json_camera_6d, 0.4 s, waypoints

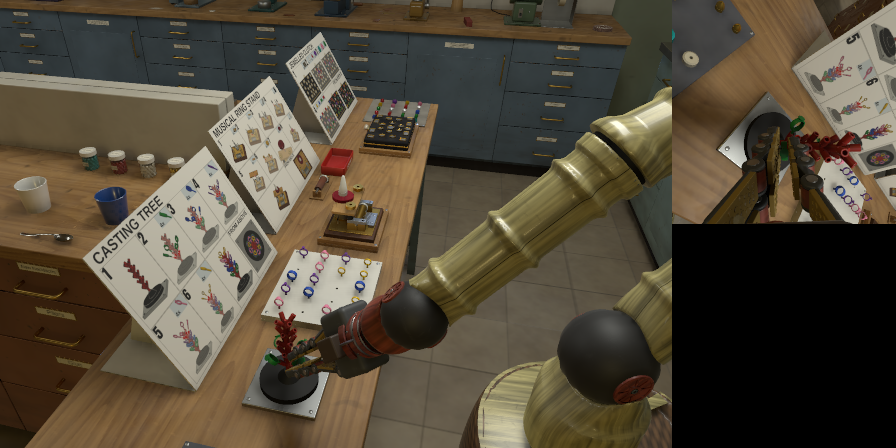R -57 218 840, -55 39 74, -38 -90 20, 9. Base. Camera 1594, 0 -84 -55
{"arm": {"position": [-0.057, 0.218, 0.840], "rotation": [-0.747, 0.173, -0.642, -0.380, -0.903, 0.199], "gripper": 0.009}, "base": [0.000, 0.000, 0.000]}

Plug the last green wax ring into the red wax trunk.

{"arm": {"position": [-0.060, 0.220, 0.844], "rotation": [-0.747, 0.174, -0.642, -0.381, -0.903, 0.199], "gripper": 0.000}, "base": [0.000, 0.000, 0.000]}
